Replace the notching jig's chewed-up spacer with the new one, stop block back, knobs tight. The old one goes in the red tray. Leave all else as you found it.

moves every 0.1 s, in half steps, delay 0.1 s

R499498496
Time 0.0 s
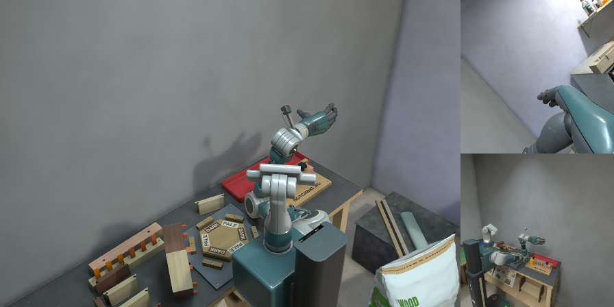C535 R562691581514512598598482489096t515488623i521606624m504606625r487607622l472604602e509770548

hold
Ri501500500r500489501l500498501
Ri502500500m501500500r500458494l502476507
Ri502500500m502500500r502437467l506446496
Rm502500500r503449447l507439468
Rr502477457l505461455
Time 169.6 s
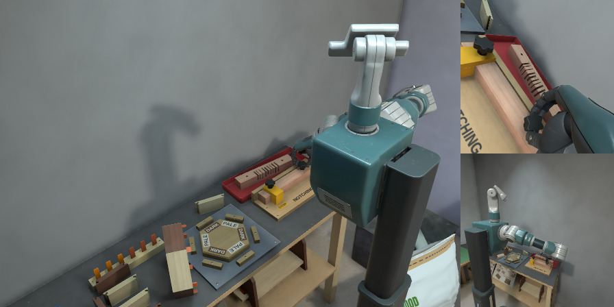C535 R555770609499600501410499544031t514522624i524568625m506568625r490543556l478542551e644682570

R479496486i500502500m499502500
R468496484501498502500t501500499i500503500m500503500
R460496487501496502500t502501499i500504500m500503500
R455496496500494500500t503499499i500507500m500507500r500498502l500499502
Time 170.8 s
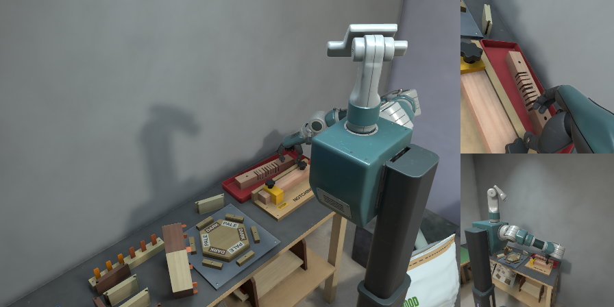C535 R548769616499600501405499533041t512523623i524578625m506579625r490540565l478540558e636687574

R540500480500490500500t497492501
R529500466500490500500t500490501
R515500456500490500500t503491501l501499501
R498500454500490500500t505493500
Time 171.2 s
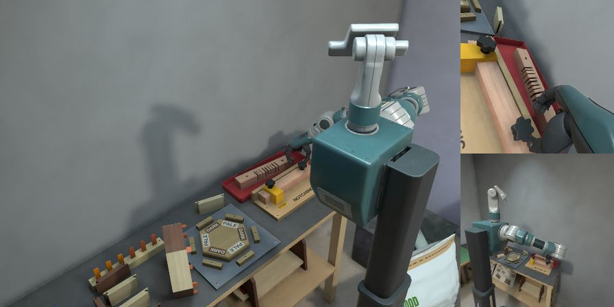C535 R553770610499600501403499526052t508512624i524578625m506579625r490540566l479539560e641684572

R483500458500490500500t507497500
R469498466500490500500t508500500
R460498477500490500500t507504501
R456498495501490502500t506507500
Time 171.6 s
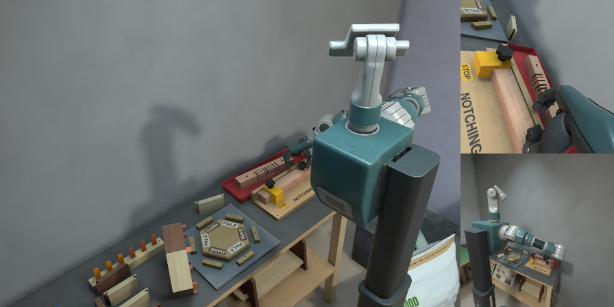C535 R548770605499600501402499518058t516506624i524578625m506579625r490540566l479539560e640685572

R461498512501488502500t503509500
R472498526500488500500t500511500
R485496534500488500500t496510500
R503496538501488502500t493507500
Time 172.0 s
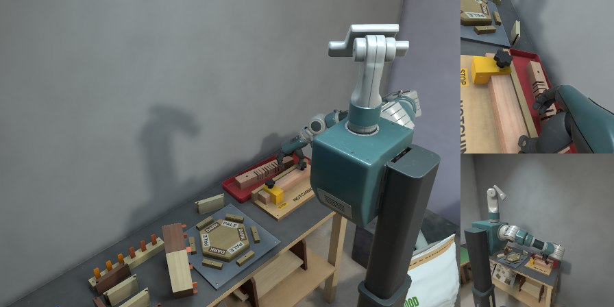C535 R542770609499600501401499510045t522519624i524578625m506579625r490540566l479539560e634689574

R521500532501488502500t491502500
R534500519500488500500t492497500
R542500506500488500500t493493500
R542500489502488499500t496490501
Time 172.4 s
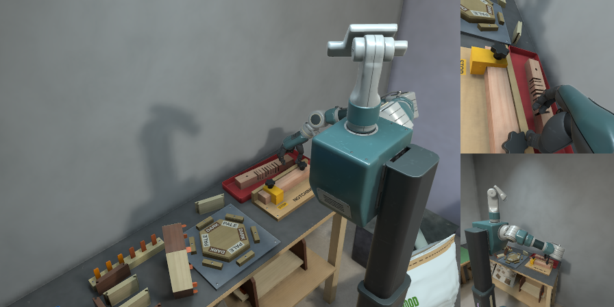C535 R548769613498600501400498502040t511524623i524578625m506579625r490540566l479539560e635689574

R537502472502488499500t500488501
R522500459500486500500t503489501
R510500453498488501500t506491501
R491498454500488500500t508496500e501494502
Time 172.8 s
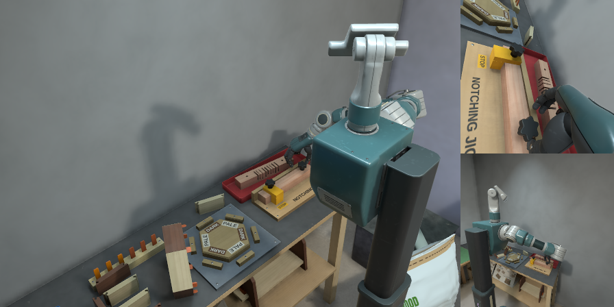C535 R553770606498600501400499493055t510509624i524578625m506579625r490540566l479539560e640687572

R476500461500488500500t508500500
R464498475500488500500t507504500
R460498487500486500500t505508500
R462498506500486500500t502510500
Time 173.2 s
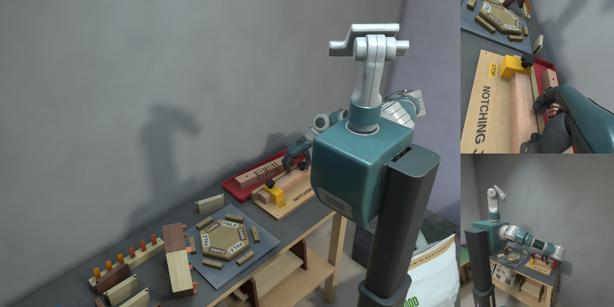C535 R547770602499600501401499485058t519506624i524578625m506579625r490540566l479539560e636688573

R467498520500488500500t499511500
R481498532500488500500t495510500
R499498538501486502500t492505500
R516500535501486502500t491501500
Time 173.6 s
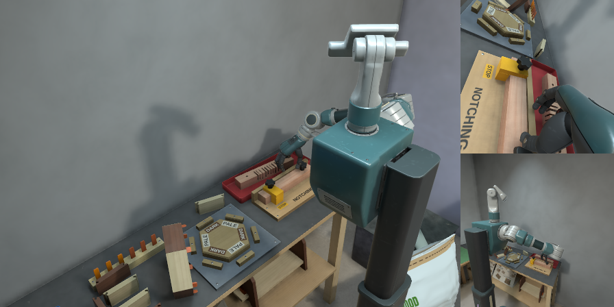C535 R543770608498600501403499475041t519522624i524578625m506579625r490540566l479539560e630692575

R530500527500488500500t492496500
R541500512502488499500t494493501
R545500496502486499500t497490501
R543502478500486500500t500489501
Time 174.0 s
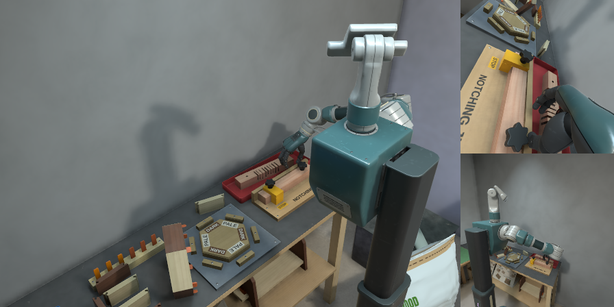C535 R550770610498600501406499466044t508519624i524578625m506579625r490540566l479539560e631691575

R534500465500488500500t504490501
R516500455499488498500t507493501
R501498454499488498500t510498501
R483500460500488500500t509502501
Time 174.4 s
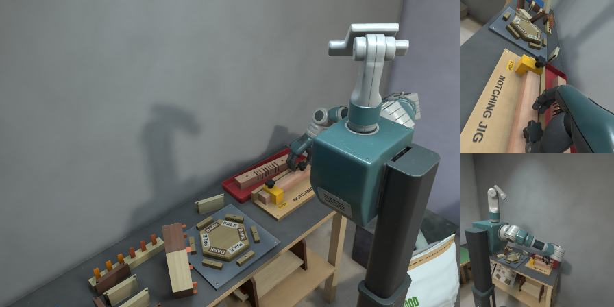C535 R553770603499600501409500459057t511507624i524578625m506579625r490540566l479539560e635690573

R472500469500488500500t507506500
R464500482500488500500t504509500
R460498497498488501500t501511500e462514513
R466498515500488500500t498510499
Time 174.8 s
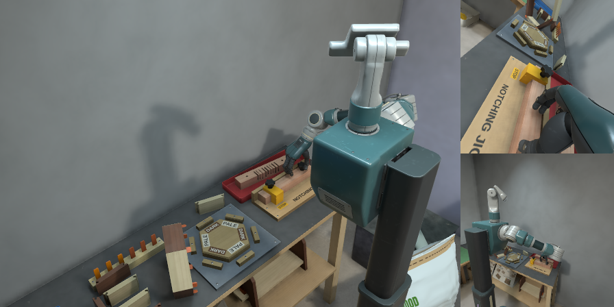C535 R546770599499600500413499450050t523514625i524578625m506579625r490540566l479539560e631692574

R476498528500488500500t494508499
R492500536500488500500t492503499
R509500538501488502500t491499500
R526500531501490502500t492495501
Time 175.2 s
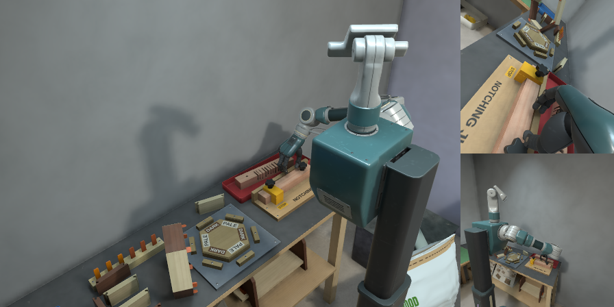C535 R544770605499600500417499444040t517524623i524578625m506579625r490540566l479539560e624694576

R538500521502490499500t495492501
R545500504502490499500t498490501
R544500489500490500500t502489501
R538500471500490500500t505490501
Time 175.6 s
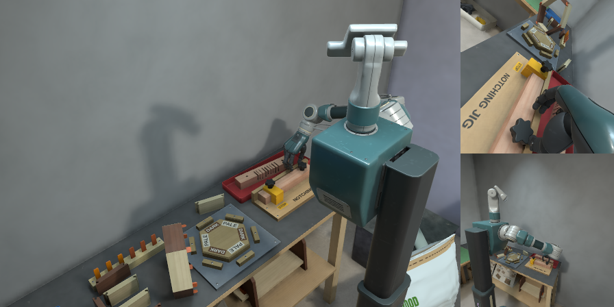C535 R552770607498600501422499437051t507513624i524578625m506579625r490540566l479539560e627693576

R526500461499490498500t509495501
R508500454499490498500t510499501
R490500457500492500500t508504501
R476498465500492500500t506507501
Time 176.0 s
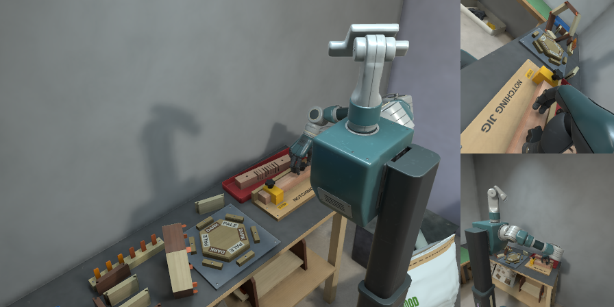C535 R554771600499600501426500433058t516506624i524578625m506579625r490540566l479539560e631692575

R466498478500492500500t503509500
R461498494500492500500t500510500
R462498509500492500500t496510499e458510511
R472500526500492500500e457508512
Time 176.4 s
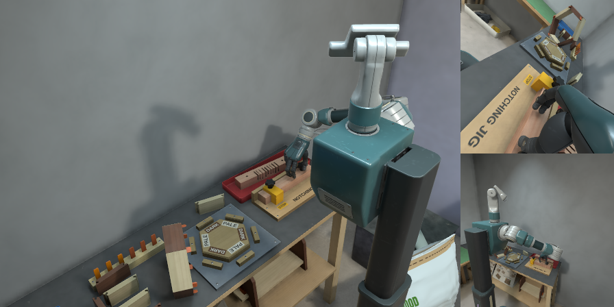C535 R546771598499600501430500428045t522519624i524578625m506579625r490540566l479539560e625694576

R485500536500492500500t491502500
R503500538501492502500t492498500
R519500536501494502500t493494500
R535500526500494500500t495492500
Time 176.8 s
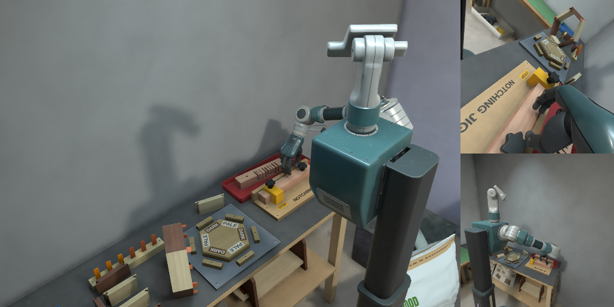C535 R547771605498600501434499425041t512523623i524578625m506579625r490540566l479539560e620695577

R541500514500494500500t499489501
R538500501t502489501
R535500494t506491501
R529500498t508495501
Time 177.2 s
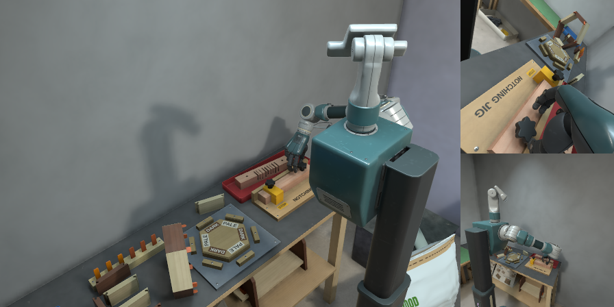C535 R554771606498600501436499423053t509510624i524578625m506579625r490540566l479539560e623694577

R523500510t509499501
R513500510t506502501
Rt501504500
Rt499504500
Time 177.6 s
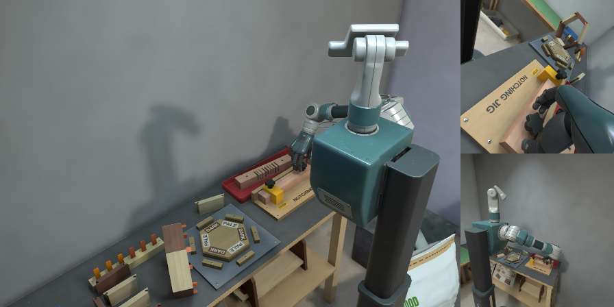C535 R556771608498600500436499423051t516513625i524578625m506579625r490540566l479539560e624694577

hold
R500498497502496499500t499502500i500497500m500497500
R499498498502476499500t500505500i500495500m500495500
R499498498500452500500m500495500
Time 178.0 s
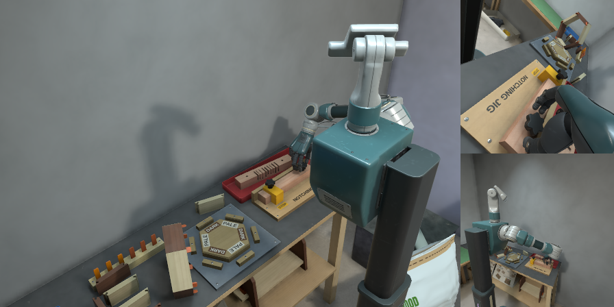C535 R556771608499600501441500419046t515515625i524576625m506576625r490540566l479539560e622694577

R496500498499438498500t500505500i500495500m500495500
R498498497500436497500t500504500i500496500m500495500e436500515
R498498497502438499500t500505500i500496500m500495500
R500496497502442499500t500505500i500496500m500495500
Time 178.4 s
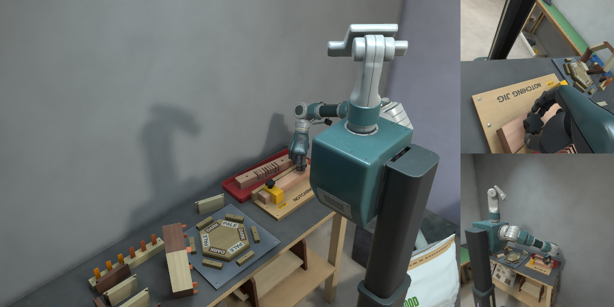C535 R555771608499600501481501402034t515521625i524570625m506570625r490540566l479539560e611695580

R500498497499462498500t500505500i500496500m500495500
R502498499499490498500t499500499i500498500m500500499
R503500498502524499500t500516496i499493498m500493497r500500499l500500499
R503500498503552500500t502532489i498485496m500485494r500500497l500500497
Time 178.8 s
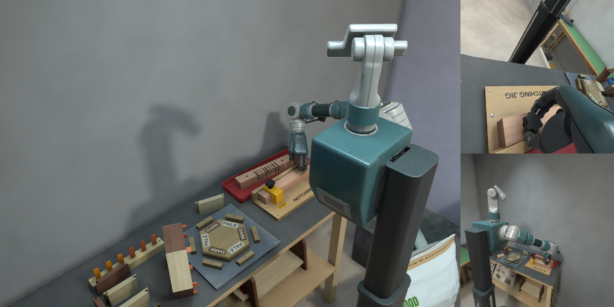C535 R555772608500600501487501401029t514524624i524568625m506568625r490540566l479539559e608695580

R502498496501580502500t505542482i497479493m499479491l501500497
R502498496501602502500t508541482r500500497e586488485
R500498497501612502500t509541482i497479493m499479491r500500497l501501497
R500498497501614502500
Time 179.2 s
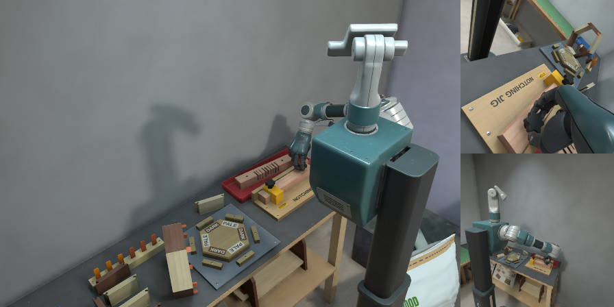C535 R556771608500600502426501432026t510526624i524567625m504566624r490540562l479540555e624693577

R499498496501614502500t511541482m501481492r500500497l500500498
R500498497501610502500r500500497l500500498
R499498498501588502500t516541482l500500498
R499496498502562503500t519541481m500480491r500501498l500501498
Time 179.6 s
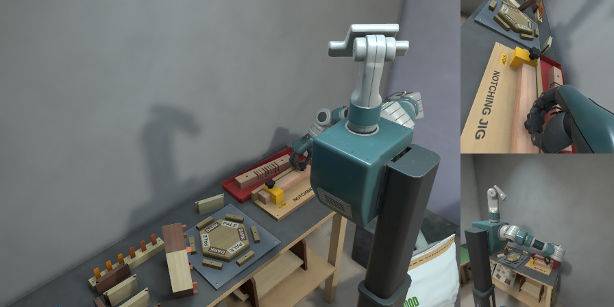C535 R556771608500600501401500487024t504527623i525565625m506567625r490540559l479540553e639687572

R499496498501534502500
R499496498501516502500t523541481r500501498l500501499
Rt525541481m498479491l500501499
hold
